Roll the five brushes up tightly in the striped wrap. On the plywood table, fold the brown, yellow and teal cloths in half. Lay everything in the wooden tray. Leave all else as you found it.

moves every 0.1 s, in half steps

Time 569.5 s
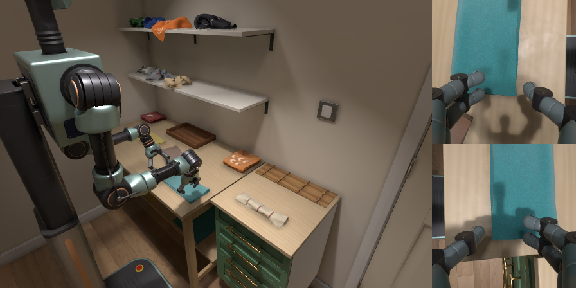C528 R463680478484591539569482570045t500469646i512530647m488531647e416619400 L424680519539591484430517430045t500531646i512470647m488470647e345619473

R497526500e499526501 L497526500e500528503
R497540500e500540503 L499540499e500540503
R500544500e501542501 L500544500e501542501
R501540499e501542501 L500542500e500542500
R499530499e500538500 L499530499e500538500
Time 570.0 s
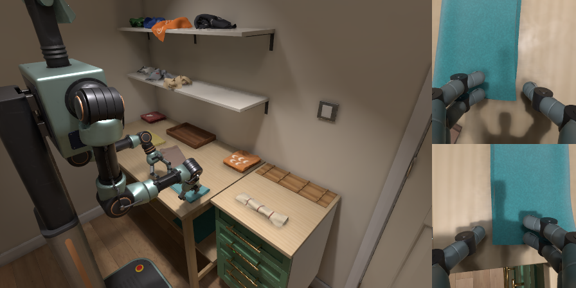C528 R464690478484591539569482570045t500469646i512530647m488531647e416629400 L424690519539591484430517430045t500531646i512470647m488470647e345628473

R497514497e499522501 L497512497e499522499
hold
hold
hold
L500500500
L500500500
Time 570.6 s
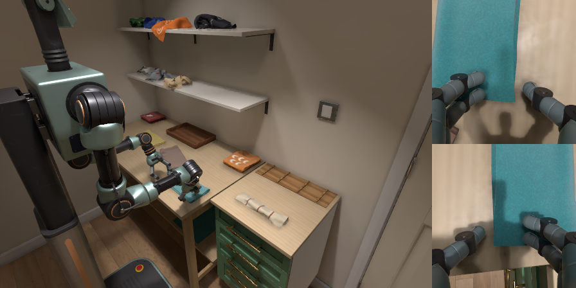C528 R463692478484591539569483570045t500469646i512530647m488531647e416632400 L424692519539591484430517430045t500531646i512470647m488470647e345631473

R500500500 L500500500
R500502500m500499500 L500502500
R501506501501500499500 L501506501503500497500
R501508504503500497500t500501500i500499500 L501510501t500499500i500501500m500501500
R502510506502500496500 L503512500502500496500
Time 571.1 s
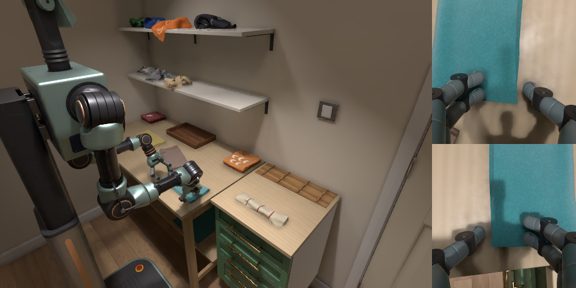C528 R464694478484590540569481570044t500469646i512530647m488530647e416632400 L424694519540591485431519430045t500531646i512470647m488470647e344631473

R503510503502500496500 L504510502502500496500
R503508503503500497500 L503508503503500497500
L501504501
R500502500 L500502500501500499500
hold
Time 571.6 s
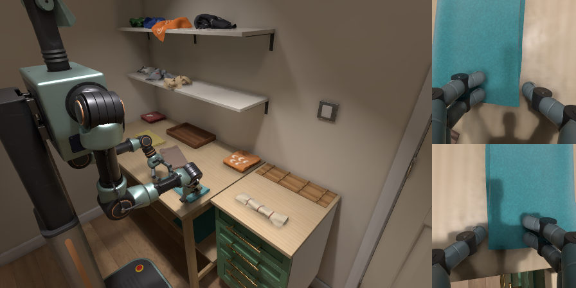C528 R465695479486590541569479569043t500470646i512529647m488530647e416632401 L425695520542590486431521431043t500530646i512470647m488470647e344631473

hold
R500502500501502499500t500501500i500499500m500499500 L500502500501500499500t500499500i500501500m500501500
R500502500504502496500t500503500i500497500m500497500 L500502500503500497500t500497500i500503500m500503500
R500502500505500493500t500504499m500497499 L501502501506500495500t500496499m500503499
R501502501506500492500t500508498i500495499m500494499 L501502501507500493500t500493499i500505499m500505499
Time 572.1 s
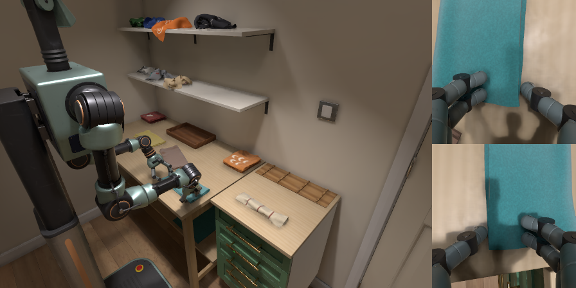C528 R465695479489589543569476568038t500472645i512527647m488527647e415631400 L425695520544589488431525431038t500528645i512473647m488473646e344631473

R503502503507500493500t500510497i500493498m500493498 L503502500507500493500t500491498i500507499m500507499
R503500503506500495500t500508498m500493498 L504502502507500493500
R501498501506500495500m500495499 L503500503506500495500t500493499i500506499m500506499
R501498501506500495500t500500501i500499500m500499500 L500498500503500495500m500505499
R500498500504500496500i500500501m500500501 L500498500503500495500t500499501i500501500m500502500
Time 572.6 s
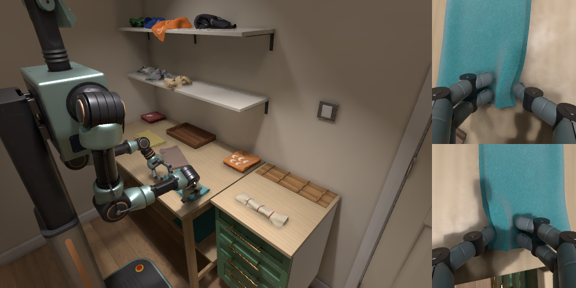C528 R466696480493587548567469567024t500480643i512521645m488521645e413631398 L426696521548587492433531433020t500518643i512481645m488481645e342631471

R501498501503500495500 L500500500506500495500i500500501
R501498501505500493500 L501500501506500495500i500501501m500501501
R501500501507500493500t500501500i500499500m500499500 L501498501506500495500
R500500500507500493500 L501500501507500493500t500499500i500502500m500502500
R500500500507500493500 L501500501507500493500t500498500i500502500m500502500
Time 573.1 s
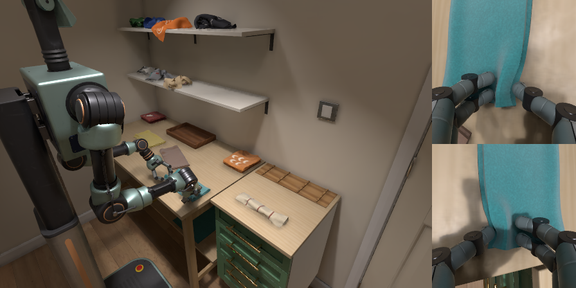C528 R466695481498585553565461565023t500480644i512521646m488521646e411631396 L427696521553585497435539435019t500518644i512482646m488482646e340630469

R501500501506500495500t500501500i500498500m500498500 L500500500506500495500t500497499i500503499m500503499
R500500500504500496500 L500500500503500495500i500503499
Lt500499501i500502500m500502500
Lt500500501m500501500
Rt500500501i500499500m500499500
R500500500 Lt500499500i500501500m500502500
hold
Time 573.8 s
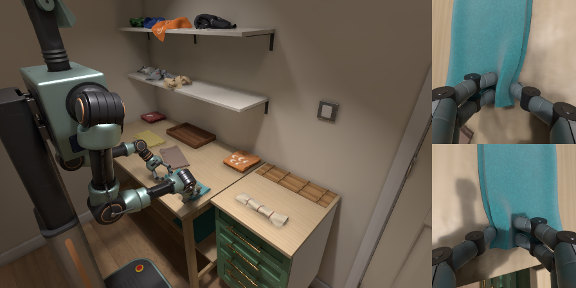C528 R467696481500584555564458564019t500482644i512519646m488519646e410631395 L427696522555583499436542436014t500516644i512484646m488484646e339630468

Rt500502500i500498500m500498500
Rt500503500i500497500m500497500 L500500500
Rt500503499 Li500501500
Rt500502500 L500500500t500499500
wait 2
Rt500502500i500498500m500497500 Lt500498500i500502500m500502500
Rt500506498i500495499m500494499 Lt500494498i500505498m500506498
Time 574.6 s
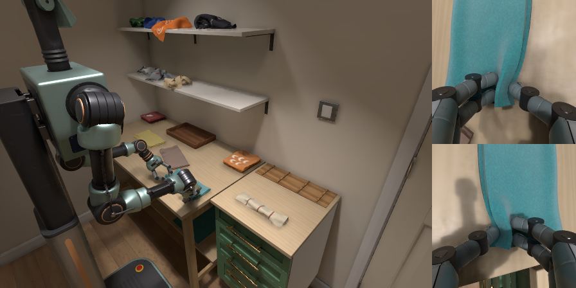C528 R467696481500584555564458564013t500485644i512516646m488516646e410631395 L427696522555583499436542436012t500514644i512485646m488485646e339630468

Rt500507497i500494498m500493498 Lt500489496i500509497m500509497
Rt500507497i500494498m500493498 Lt500492497i500506498m500507498
Rt500506498i500495499
Li500505499
Lt500493497m500506498
Rt500505498i500496499m500495498
Rm500494498
R499498499t500506498
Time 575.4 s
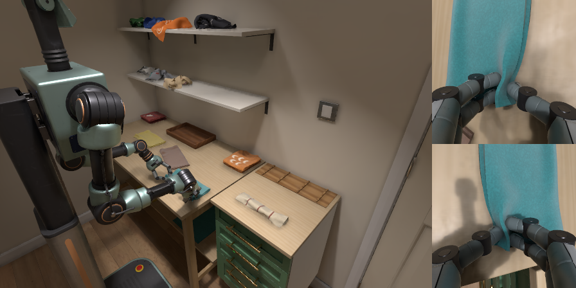C528 R467696481500584555564458564003t500490643i512510645m488512645e410631395 L427696522555583499436542436007t500512644i512489645m488488646e339630468

R500494500 L500494500
R503486503 L501486501
R505474506503498500500 L505476506500500497500m500506498
R508466509504498502500 L508466509499502496500
R509464510503498503500i500496499 L511464512496502496500t500492497
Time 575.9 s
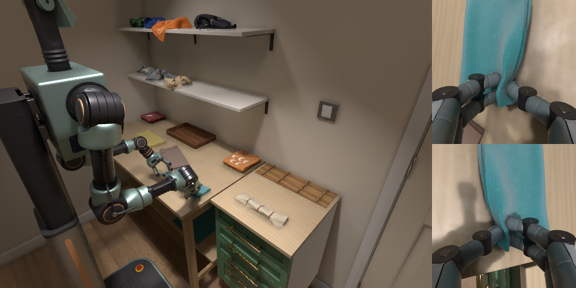C528 R468690483498583556564458564003t500490643i512510645m488511645e411631396 L429690523557582498436542436006t500512644i512489645m488489645e339630469

R511464512503498503500 L513464512
R512464513503498503500 L512464511497502497500
R513464512503498503500 L512464511i500505498m500506498
R513466512504498502500 L512466513497502497500
R512468513 L512468513
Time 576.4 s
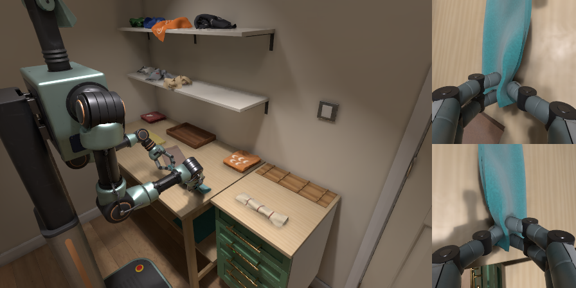C528 R472681487495581558564458564003t500490643i512509645m488511645e416632398 L432681527559581495436542436006t500512644i512489645m488489645e342631473

R509476510501500501500 L509476510
R507486507 L505486506
R501494501 L503492503
R499496499 L500496500
hold
